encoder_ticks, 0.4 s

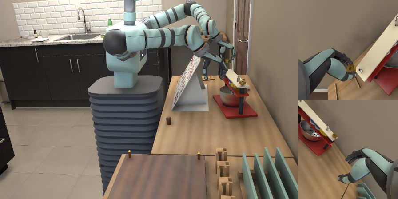R joints 34 104 -23 119 105 -62 43, 450 -370 252, 0 0 -100, 98 20 0, 46, tips 12 10 105, 20 68 106, 5 69 105. L joints 110 44 -97 101 90 -77 112, 542 42 216, 0 0 -100, -100 -2 0, 20, tips 13 -21 104, 20 -54 106, 5 -54 106. Torso joints 265. Base. Camera 391 -1502 605, -17 91 -36, 98 16 -7
2438,3229,1782,3400,3246,1346,2542,46,12,10,105,20,68,106,5,69,105,3303,2546,943,3193,3067,1166,3320,20,13,-21,104,20,-54,106,5,-54,106,265,0,0,2048

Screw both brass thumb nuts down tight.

2437,3230,1782,3400,3247,1348,2540,46,12,10,105,20,69,106,5,68,105,3299,2545,943,3194,3061,1170,3321,6,14,-32,101,19,-48,104,6,-50,104,265,0,0,2048
